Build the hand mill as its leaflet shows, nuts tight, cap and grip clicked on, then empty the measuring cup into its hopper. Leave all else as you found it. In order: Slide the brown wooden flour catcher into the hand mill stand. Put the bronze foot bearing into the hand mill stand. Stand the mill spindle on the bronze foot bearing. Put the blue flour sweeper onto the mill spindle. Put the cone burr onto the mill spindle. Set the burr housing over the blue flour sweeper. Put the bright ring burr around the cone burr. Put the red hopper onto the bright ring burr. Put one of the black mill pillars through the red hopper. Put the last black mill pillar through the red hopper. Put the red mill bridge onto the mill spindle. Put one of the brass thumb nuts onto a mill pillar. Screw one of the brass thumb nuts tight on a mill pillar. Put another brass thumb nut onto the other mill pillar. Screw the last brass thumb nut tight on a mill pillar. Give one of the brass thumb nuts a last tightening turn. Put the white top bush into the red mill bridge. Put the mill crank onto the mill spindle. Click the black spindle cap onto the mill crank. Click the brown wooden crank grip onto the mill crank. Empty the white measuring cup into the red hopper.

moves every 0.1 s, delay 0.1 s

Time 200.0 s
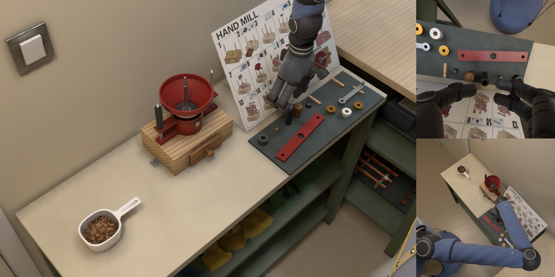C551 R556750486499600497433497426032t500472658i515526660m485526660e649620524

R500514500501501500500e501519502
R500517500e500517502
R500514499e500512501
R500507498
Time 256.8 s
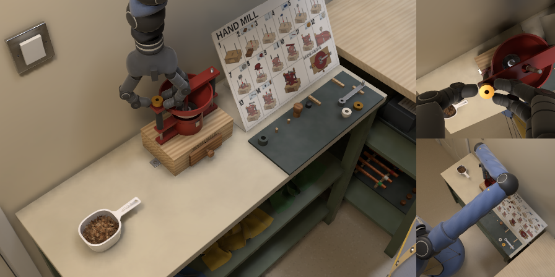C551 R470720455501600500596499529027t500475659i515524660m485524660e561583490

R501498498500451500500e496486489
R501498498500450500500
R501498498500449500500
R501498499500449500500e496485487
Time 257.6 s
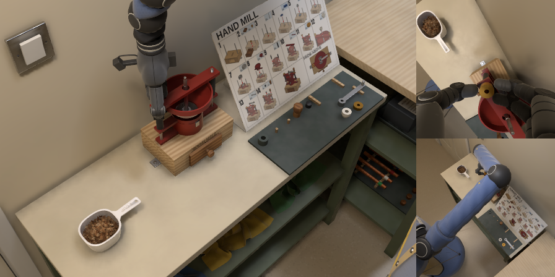C551 R471720455501600500482500598027t500475659i515524660m485524660e558569480

hold
hold
R500499499500502500500t500504500i500495500m500495500
Re500510507
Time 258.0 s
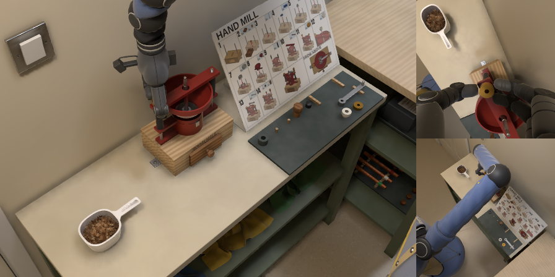C551 R471720455500600500477500597027t500475659i515524660m485524660e558568479

R500499498500503500500t500504500i500495500m500495500
R500499499500505500500t500498500i500495500m500495500
R500498499500507500500t500500499i500499500m500498499
R500499498500509500500t500504497i500498498m500497498
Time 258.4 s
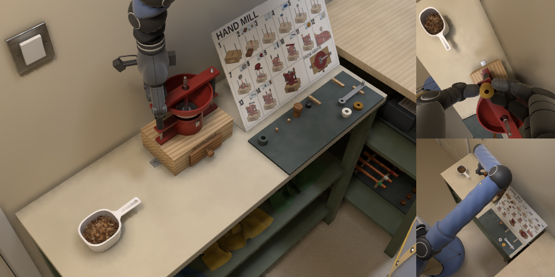C551 R471720455501600500482501598020t500477659i515519660m485519661e559571481

R500499497501514500500t500508495i500496497m500495496
R500498498501521500500t500508496i500495497m500494497
R500498499500533500500t500508497i500494498m500493497
R500498499500544501500
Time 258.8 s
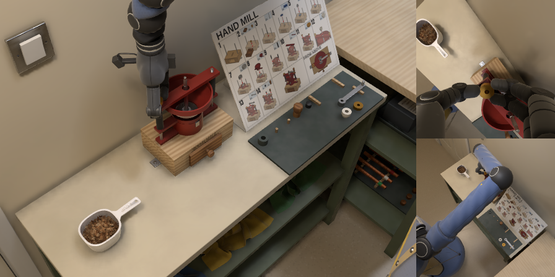C551 R471720455501600500504500600017t500479657i515518659m485519660e559573483

R500498499500550500500m500492497e502518512
R500498499500551500500
R499498499500551500500m500493497
R499498499500551500500
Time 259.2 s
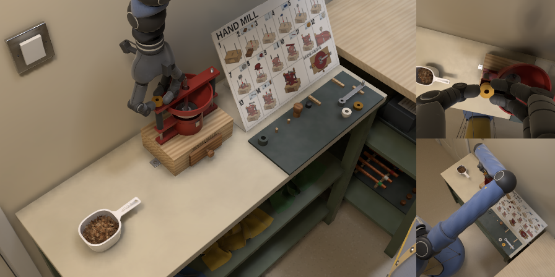C551 R470720455500600500568500574017t500479658i515518660m485518660e561580488

R500498500501551500500e501517509
R500499500501551500500
R500498500500551500500
R500498500500550500500e502518509
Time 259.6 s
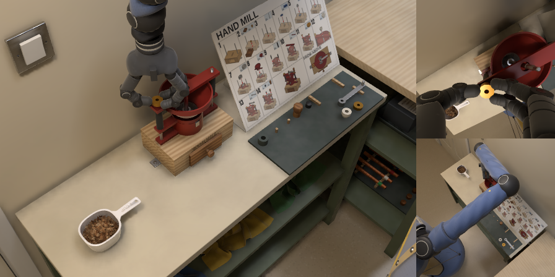C551 R470720455501600500600499506017t500479658i515518660m485518660e562587493

R501498500500549500500
R501498500501548500500e501514506
R501498500501549500500
R501498499500549500500e501515506
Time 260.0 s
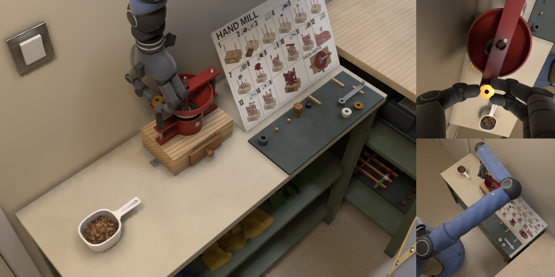C551 R470720456500600500578499437017t500479658i515518660m485518660e563594496

R502498500500549500500
R502498499500548500500
R502499499500548500500e501514505
R502498499500549500500
